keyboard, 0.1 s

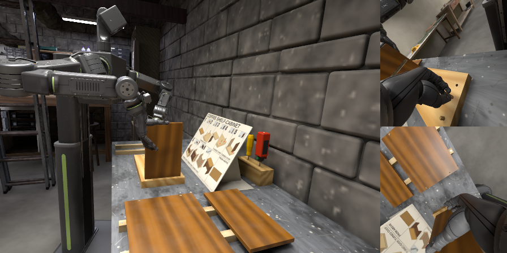R -94 176 728, 75 42 51, -35 91 -23, 81, tips 13 -10 103, 18 89 104, 3 90 105, -11 90 102, -24 88 86. L -203 323 1105, -1 100 -4, 24 4 97, 1, tips 13 -32 104, 20 -45 105, 5 -46 105, -8 -34 54, -18 -33 48. Base. Camera 406, 1 19 98, 100 -5 0

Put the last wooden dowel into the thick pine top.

L> a6 f2 s5 e2 x1 thumb 0 1 0 ring 0 0 -1
